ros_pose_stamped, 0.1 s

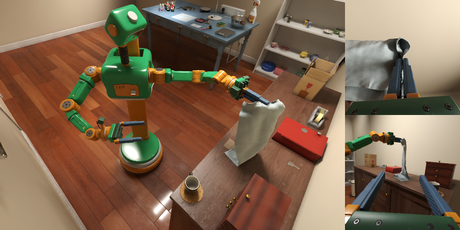R 423 105 939, 6 98 20, 100 -6 0, 80. L 446 582 1130, 85 52 9, -10 -1 99, 3. Camera 908 200 1554, -69 6 -72, 4 100 5
right_pose: {position: {x: 0.4226, y: 0.1048, z: 0.9394}, orientation: {x: -0.461, y: -0.434, z: -0.562, w: 0.532}}
right_gripper: {position: 0.0800}
left_pose: {position: {x: 0.4462, y: 0.5823, z: 1.1302}, orientation: {x: 0.315, y: 0.596, z: 0.636, w: 0.375}}
left_gripper: {position: 0.0031}

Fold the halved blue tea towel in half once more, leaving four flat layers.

right_pose: {position: {x: 0.4227, y: 0.1047, z: 0.9394}, orientation: {x: -0.462, y: -0.434, z: -0.562, w: 0.532}}
left_pose: {position: {x: 0.4376, y: 0.5655, z: 1.1277}, orientation: {x: 0.358, y: 0.579, z: 0.609, w: 0.407}}
left_gripper: {position: 0.0004}
